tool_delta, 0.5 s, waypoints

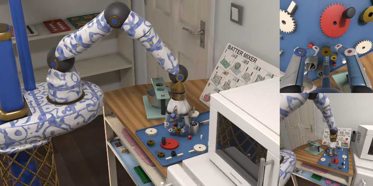R 121 918 1456, 0 100 -1, -68 1 73, 24, tips 0 -20 146, 17 10 146, -17 10 146. Base. Camera 1753, -2 45 89, 100 4 0

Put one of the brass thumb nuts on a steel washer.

R478550424499500475485t500512495i488491494m514491493 B500500500
